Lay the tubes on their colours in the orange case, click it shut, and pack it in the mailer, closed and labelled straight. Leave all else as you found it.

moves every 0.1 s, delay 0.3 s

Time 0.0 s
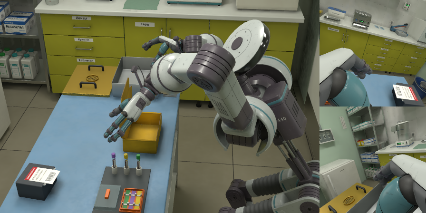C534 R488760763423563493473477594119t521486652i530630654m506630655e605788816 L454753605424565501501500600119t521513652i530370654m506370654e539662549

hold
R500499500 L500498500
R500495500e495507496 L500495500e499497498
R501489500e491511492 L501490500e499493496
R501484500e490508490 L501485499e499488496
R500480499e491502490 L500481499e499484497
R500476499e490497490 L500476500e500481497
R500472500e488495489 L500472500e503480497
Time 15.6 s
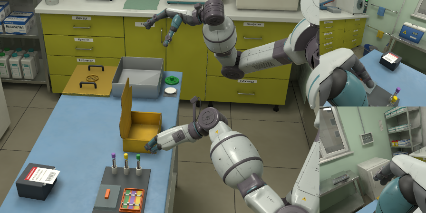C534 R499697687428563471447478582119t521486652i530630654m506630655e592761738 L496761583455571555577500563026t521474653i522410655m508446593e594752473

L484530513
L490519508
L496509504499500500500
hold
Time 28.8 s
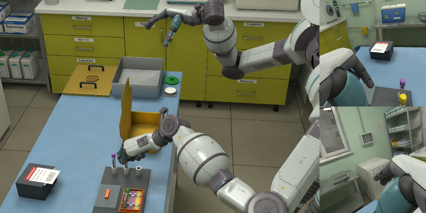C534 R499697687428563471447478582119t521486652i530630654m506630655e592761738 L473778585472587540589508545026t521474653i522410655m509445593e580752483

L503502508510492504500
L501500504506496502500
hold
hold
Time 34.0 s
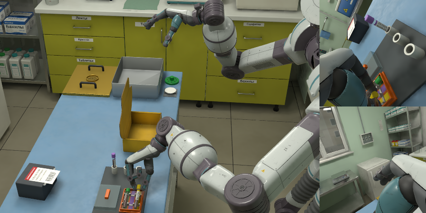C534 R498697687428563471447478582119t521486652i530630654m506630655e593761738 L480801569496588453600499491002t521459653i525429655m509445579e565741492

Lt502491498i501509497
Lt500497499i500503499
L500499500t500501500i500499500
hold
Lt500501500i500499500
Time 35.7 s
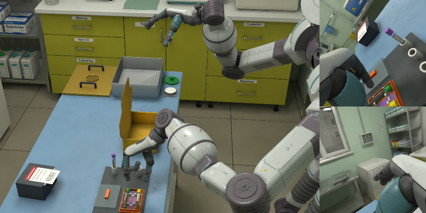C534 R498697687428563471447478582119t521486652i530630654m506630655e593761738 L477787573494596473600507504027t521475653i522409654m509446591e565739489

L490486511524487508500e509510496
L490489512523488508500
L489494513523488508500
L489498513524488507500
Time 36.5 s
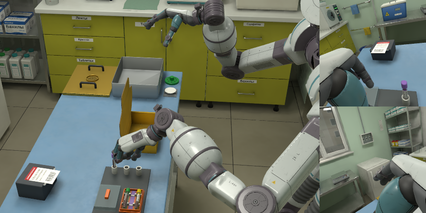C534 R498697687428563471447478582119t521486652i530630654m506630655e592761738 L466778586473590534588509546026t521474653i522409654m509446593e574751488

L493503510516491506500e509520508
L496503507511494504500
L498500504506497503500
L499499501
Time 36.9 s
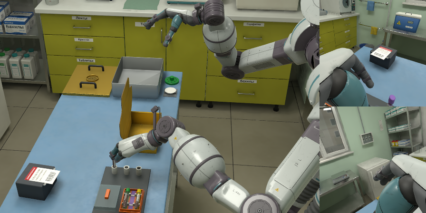C534 R498697687428563471447478582119t521486652i530630654m506630655e593761738 L462779592459575552579502561026t521474653i522409654m509446593e578760491

L500500500
hold
L499502501t500498500
L495507505t500495500i500504500
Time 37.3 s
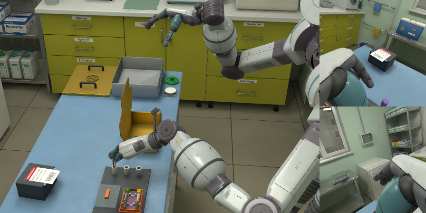C534 R498697687428563471447478582119t521486652i530630654m506630655e592761738 L462779593455571555578500563026t521474653i522409654m509446593e579762492

L492513510
L490517514t500496500
L489517514t500496500i500504500
L489515512t500496500
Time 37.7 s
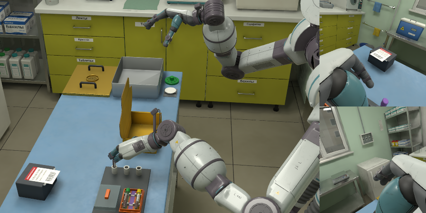C534 R499697687428563471447478582119t521486652i530630654m506630655e592761738 L460781595455571555578500563021t521470653i522412654m509446593e578764495

L492513510t500496500i500504500
L495508506t500496500i500504500
Lt500496500i500504500
Lt500496500i501504500
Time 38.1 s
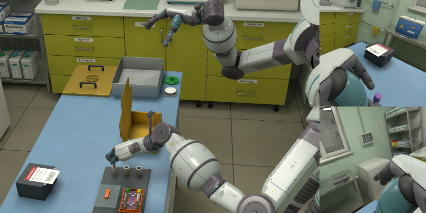C534 R498697687428563471447478582119t521486652i530630654m506630655e592761738 L456788600455571555578500563015t521466653i523416655m509446593e576767501

Lt500496500i501504500
Lt500496500i501504500
Lt500496500i500504500
Lt500496500i500504500
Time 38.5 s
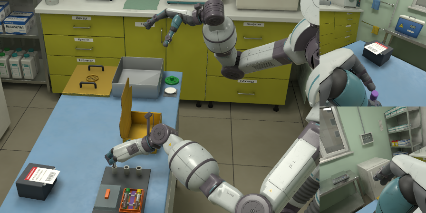C534 R498697687428563471447478582119t521486652i530630654m506630655e592761738 L455788600455571555578501563008t522461653i524421655m509446593e576768502

Lt500496500i500504500
Lt500499500i500501500
Lt500495498i501504498m500500498
Lt500491497i501508497m500501496
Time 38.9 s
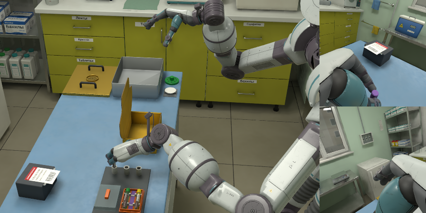C534 R498697687428563471447478582119t521486652i530630654m506630655e592761738 L455788600455571555578501563002t522458654i524424655m509446593e576768502

Lt501489496i502510497
Lm500500496
Lm500500496
Li501510497m500500496
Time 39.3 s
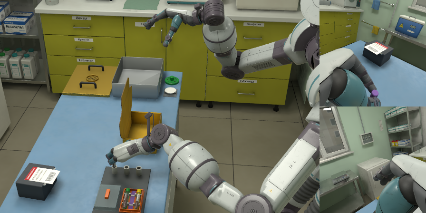C534 R498697687428563471447478582119t521486652i530630654m506630655e592761738 L455789600455571555578501563000t522456653i524425654m509446590e576768502

L500498500m500500496e498496498
L500486500e495492497
L500473499m500500496e492488496
L501469496496502499500
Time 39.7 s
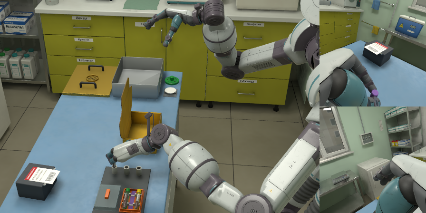C534 R498697687428563471447478582119t521486652i530630654m506630655e592761738 L455788600455571555578501563000t522456652i524425654m509446585e576767502

L504475493491505497500m500500496
L506484488485509495500
L509493484480511494500m500499498
L511499483477512493500
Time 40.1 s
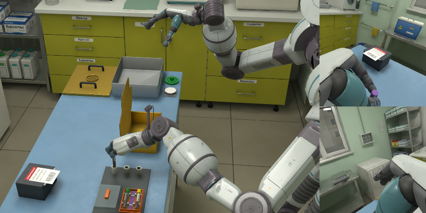C534 R498697687428563471447478582119t521486652i530630654m506630655e592761738 L456778599458574552580503561000t522456652i524425654m509446581e572761499

L511500483477513493500e490472488
L511500483477513493500e491472489
L511501483477513493500e492475492
L511506484477512493500e492480495
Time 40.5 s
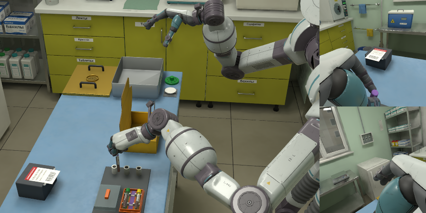C534 R498697687428563471447478582119t521486652i530630654m506630655e592761738 L461777591472590533589512544000t522456652i524425654m509445579e569751494

L511511484477512493500e493483497
L511516484477512493500e494487498
L511518484477513493500e495489499
L512523484477513493500e495492500
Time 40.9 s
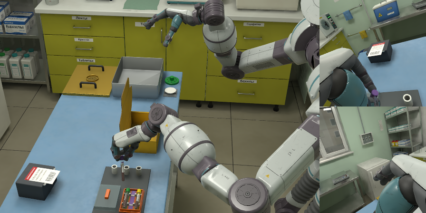C534 R498697687428563471447478582119t521486652i530630654m506630655e593761738 L466780583484599505596514524000t522456652i524425654m509445579e566742491

L512523484478512493500e496493501
L511521485479511494500e496494502
L511520487480511494500e496495502
L509518490484509495500
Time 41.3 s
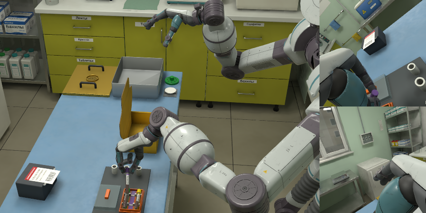C534 R498697687428563471447478582119t521486652i530630654m506630655e592761738 L472789574492596472600508500000t522456652i524425654m509445579e564738491

L506511493489506497500
L503505496494503499500
L501502498498501499500
R500500500 L500500500
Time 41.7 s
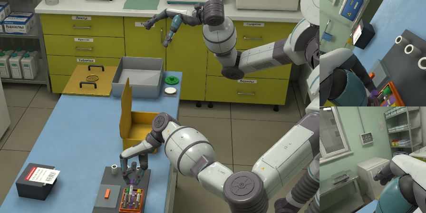C534 R498697687428563471447478582119t521486652i530630654m506630655e592761738 L475795570493589455599502488000t522456652i524425654m509445579e563737492

hold
hold
hold
L500506500
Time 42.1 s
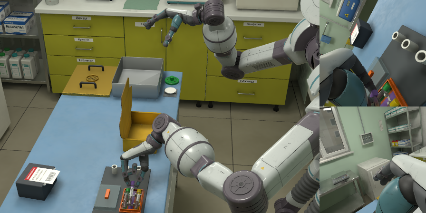C534 R498697687428563471447478582119t521486652i530630654m506630655e592761738 L475795569493588453599501487000t522456652i524425654m509445579e563737492

L500511500
L501514500
L500512500
hold
L500503500
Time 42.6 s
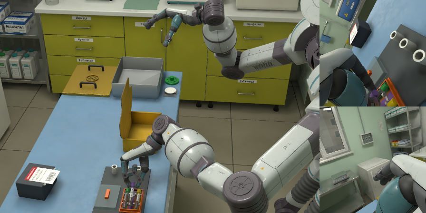C534 R498697687428563471447478582119t521486652i530630654m506630655e592761738 L475799569493588453599501487000t522456652i524425654m509445579e563739492

hold
hold
Lt501493498i501508498m500499500
L500499500t500498499i500503499
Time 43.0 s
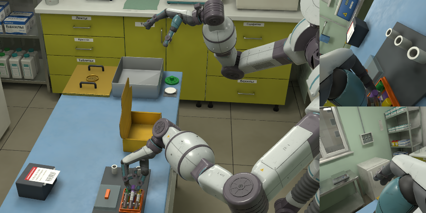C534 R498697687428563471447478582119t521486652i530630654m506630655e592761738 L475801569493588453599501487000t522456652i524425654m509445579e563740492

Lt500501500i500499500m500501500
Lm500501500
Li500499500
Lt500501500i500499500
Lt500503500i499497500
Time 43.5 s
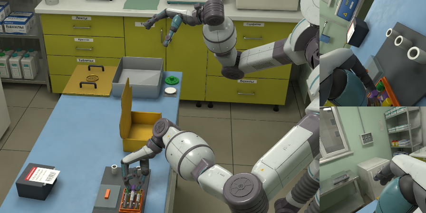C534 R498697687428563471447478582119t521486652i530630654m506630655e592761738 L475800569493588453599501487003t521458653i524424655m509446579e563740492

L500498500t500509500i499493500m500500502
L500488500501500500500m500500504
L500477499503500500500i500496500m499499509e500489494
L499472498508499499500i500499500m499499509e504486488
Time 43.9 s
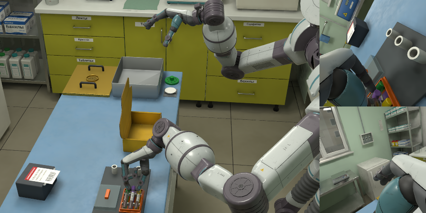C534 R498697687428563471447478582119t521486652i530630654m506630655e592761738 L475800569493588453599501487007t521461653i523421655m509446579e563740492

L499475498513499498500m500499506e508489484
L500482497513499498500m500500503e510493485
L500488497510499499500m500500503
L500492499
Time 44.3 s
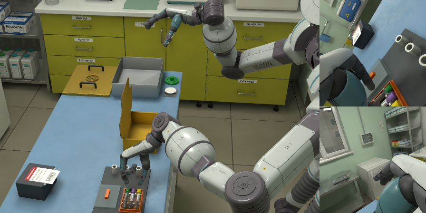C534 R498697688428563471447478582119t521486652i530630654m506630655e593761738 L475790569495593465599501488015t521467653i523416655m509445589e565735488

L500499500502500499500m500500502
Lm500501502
hold
Lt500501501m500500501
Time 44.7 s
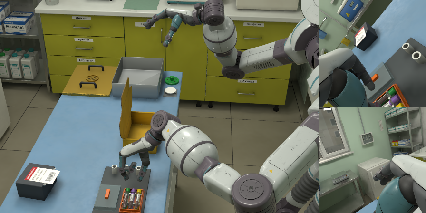C534 R498697687428563471447478582119t521486652i530630654m506630655e593761738 L475788569496596471599501489015t521467653i523416655m509445592e567734485

L501500500t500505502i500493502m500500505
Lt500519503i500478503m499497523
Lt500533501i502469501m497473550
Lt500537498i505463497m497434554
Lt500529496i507474496m498436535
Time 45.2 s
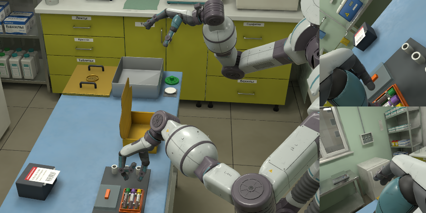C534 R498697687428563471447478582119t521486652i530630654m506630655e593761738 L475788569496596471599501489020t521470654i523412656m509446596e567734485

Lm500456511
Lm501478500
hold
L499500500t500495501i500502500m500501499
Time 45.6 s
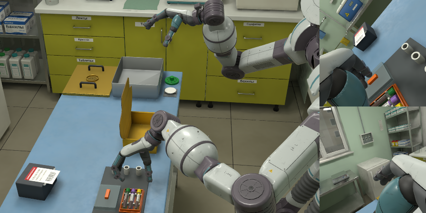C534 R498697687428563471447478582119t521486652i530630654m506630655e593761738 L475788569496596471599501489115t521511652i529372654m505381655e567734485

L490499497503500500500t500491502i500505501m500510500
L479497494507500499500t500488501i500508500m500512500
L470496491510499499500t500488500i500506499m500511500
L467496490512499499500t500489499i500505498m500511500
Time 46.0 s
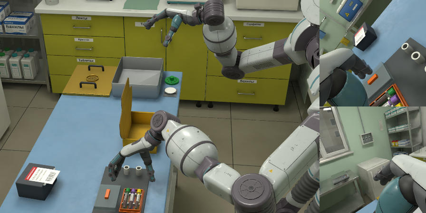C534 R498697687428563471447478582119t521486652i530630654m506630655e593761738 L475788569496596471599501489116t521510652i530375655m506374654e567734485

L466496490512499499500t500490500i500506499m500511500e498497500
L466496490512499499500t500490500i500508500m500511500
L469496491511499499500t500489500i500509500m500511500
L475497492509500500500t500489500i500510500m500511500
